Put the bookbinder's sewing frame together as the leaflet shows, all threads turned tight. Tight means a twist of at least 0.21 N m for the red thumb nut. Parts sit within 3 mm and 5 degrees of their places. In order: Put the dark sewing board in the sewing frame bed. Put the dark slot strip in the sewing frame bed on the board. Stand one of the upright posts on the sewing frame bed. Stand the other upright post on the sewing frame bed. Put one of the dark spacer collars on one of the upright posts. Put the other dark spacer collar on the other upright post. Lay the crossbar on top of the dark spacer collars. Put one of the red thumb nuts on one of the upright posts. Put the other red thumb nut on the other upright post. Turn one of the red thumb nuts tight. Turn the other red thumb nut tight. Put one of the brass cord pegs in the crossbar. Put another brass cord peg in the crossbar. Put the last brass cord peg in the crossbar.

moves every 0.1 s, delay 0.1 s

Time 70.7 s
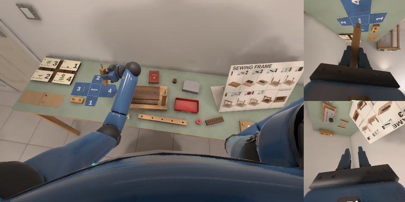C562 R665618323565565540447500585025e589644276 L433664376421555527461489409023e461642283

B494450533
B494451532
B494452531
B494454530
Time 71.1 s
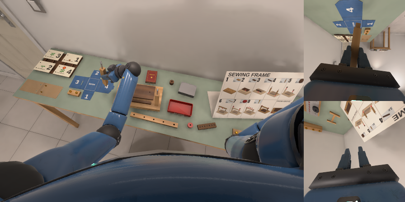C562 R665618323565565540447500585025e589644276 L433664376421555527461489409023e460642283

B494456529
B494459527
B495461526
B495463525
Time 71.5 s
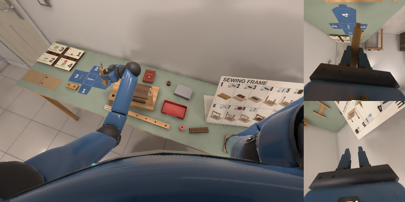C562 R665618323565565540447500585025e588644276 L433664376421555527461489409023e460642283

B495465523
B495467521
B496469520
B496472518
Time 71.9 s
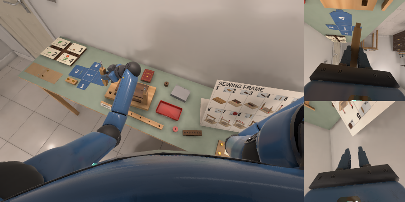C562 R665618323565565540447500585025e588644275 L433664376421555527461489409023e460642283

B497476516
B497479514
B497481512
B497484510
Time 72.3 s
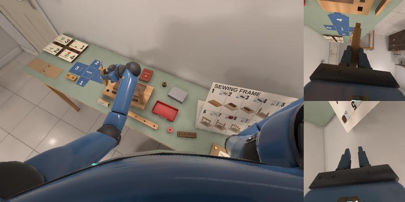C562 R665618323565565540447500585025e587644275 L433664376421555527461489409023e459642283

B498488509
B499491506
B499493504
hold
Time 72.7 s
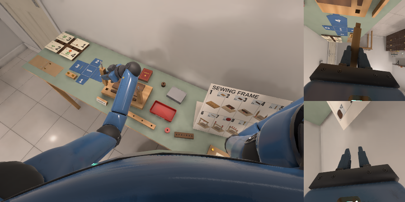C562 R665618323565565540447500585025e586644275 L433664376421555527461489409023e458642284

hold
hold
hold
hold
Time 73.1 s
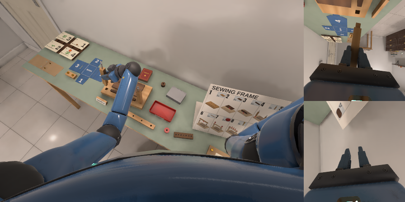C562 R665618323565565540447500585025e587644275 L434664376421555527461489409023e459642284

hold
R503500498505504505520 L494510502
R505500495511509510500 L487520503
R508500492516515515500 L489523502
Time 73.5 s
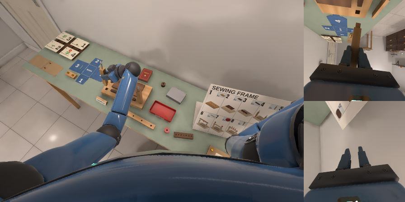C562 R666618323563566541451493587025e588644274 L431667377421555527461489409023e457642284

R509501490520518519500 L495520501500500499500
R511500490522520521500 L499512500
R511501489522521523500
R511500489521522523500 L501499499
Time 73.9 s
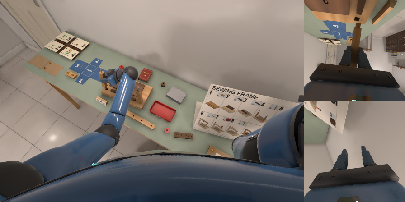C562 R670619319555570545484456588045e595641272 L429674377422556527461489409023e457642284

R511500490520522523500
R511500490520522523500
R510500490520522523500
R510501490519522523500
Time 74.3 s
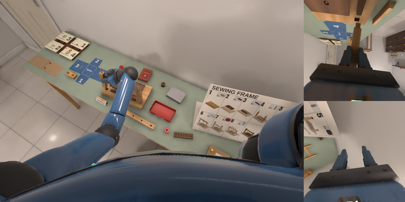C562 R675619314545573551532433568045e601638269 L429674377422556527461490409023e457642284

R510504490518522524500
R511507491517522524500
R510510491516521524500
R510516491515520524500
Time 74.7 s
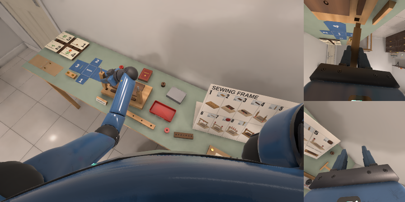C562 R679621310536574557573439532045e605636265 L429674377422556527461490409023e457642284

R510522491514520523500
R509531491513520523500
R508539491513519522500
R507545493511516519500
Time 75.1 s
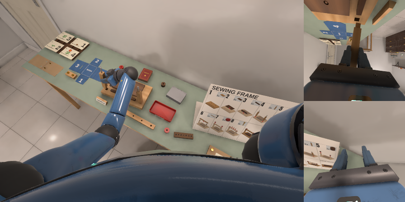C562 R684633307528572563594467496045e603638260 L429674377422556527461490409023e457642284

R506548494508513516500
R505549495506510513500
R504549496505508509500
R503548497503506506500
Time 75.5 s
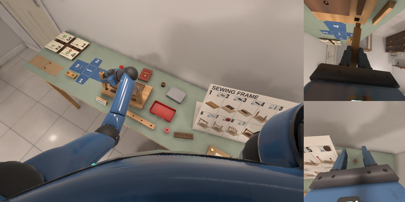C562 R686654304523570567597492475045e597642258 L429674377422556527461490409023e457642284

R501547498502504505500
R501545499502503503500
R500545499501502502500
R500543499
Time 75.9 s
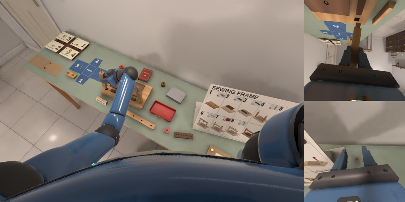C562 R687675304522569568595499470045e594643257 L429674377422556527461490409023e457642284

R501541499
R500533499500500500500
R500523499
R500511499
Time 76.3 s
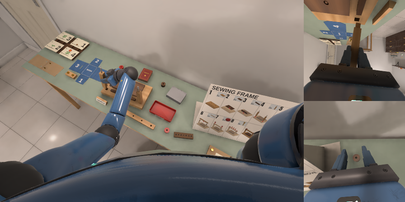C562 R687692303522569569595500469045e595643257 L429674377422556527461490409023e457642284

hold
R500500500
R500500500
L500501500
L499505501
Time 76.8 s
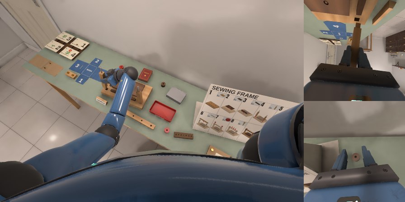C562 R687694303522569568595500469045e595643257 L429674377422556527461490409023e457642284

L499509502500500501500
L499509502
L500507501
L503503501
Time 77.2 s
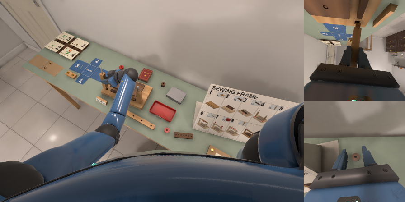C562 R687694303522570568595500469045e595643257 L429677378421555527461489409023e457641284

L505501501500500499500
L501501500501500496500
L496500499503500494500
L494501497504501491500
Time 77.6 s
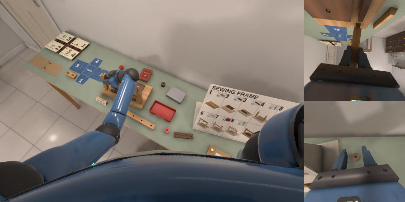C562 R687694303522570568595500469045e595643257 L430678378423558527461491408023e456642284

L493501497504501491500
L495503498503500494500
L498505499
L499506500
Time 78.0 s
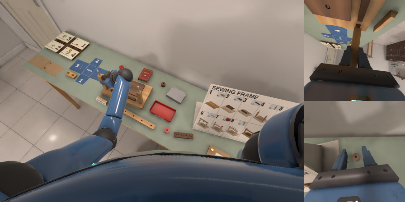C562 R687694303522569568595500469045e595643258 L427680377430564531460500408023e454644281

L499507500
L499506500
L499505500
L499503500
